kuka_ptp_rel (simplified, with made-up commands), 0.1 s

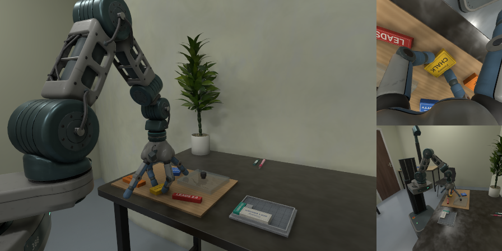R joints -4 -40 24 122 0 34 -69, 466 237 30, 0 0 -100, -39 92 0, 33, tips 0 -25 157, 120 0 142, 0 27 157, -120 0 142. Torso joints 522. Camera 313 -456 355, 35 92 -17, 93 -36 -2

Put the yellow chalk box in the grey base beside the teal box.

PTP_REL {A1 0.43, A2 -0.14, A3 -2.00, A4 0.25, A5 0.15, A6 1.03, A7 -0.38}
GRIP(18.1)
SET_index({index_x -2.6, index_y 0.0, index_z 1.2})
SET_ring({ring_x 2.3, ring_y 0.0, ring_z 2.0})
